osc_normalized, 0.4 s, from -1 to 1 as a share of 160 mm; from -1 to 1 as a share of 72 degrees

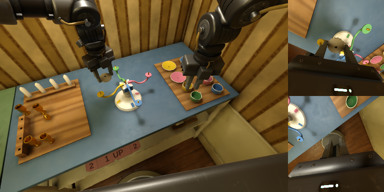R 410 -235 1011, 0 0 -100, -14 -99 0, 22. L 571 92 954, 0 0 -100, 57 -82 1, 53. Base. Camera 123 -11 1378, 59 -10 -80, -16 -99 0

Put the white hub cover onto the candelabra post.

[0.000, 0.000, 0.000, 0.000, 0.000, 0.000, 0.60, -0.129, -0.236, 0.022, 0.000, 0.001, -0.219, 0.23, 0.000, 0.000, 0.000]
